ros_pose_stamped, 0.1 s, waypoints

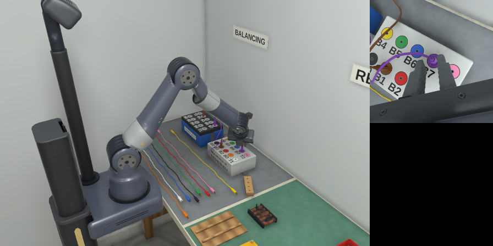R 620 8 121, 41 39 -82, 68 -73 -1, 20. Base. Camera -210 -995 966, 41 77 -49, 87 -49 -4
pose: {position: {x: 0.6202, y: 0.0084, z: 0.1208}, orientation: {x: -0.888, y: -0.349, z: -0.276, w: 0.114}}
gripper: {position: 0.0203}
base: {forward: 0.0000, left: 0.0000, turn_left: 0.000}

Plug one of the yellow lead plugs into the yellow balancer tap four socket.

pose: {position: {x: 0.6020, y: -0.0003, z: 0.1981}, orientation: {x: -0.883, y: -0.404, z: -0.231, w: 0.067}}
base: {forward: -0.0001, left: 0.0001, turn_left: 0.000}
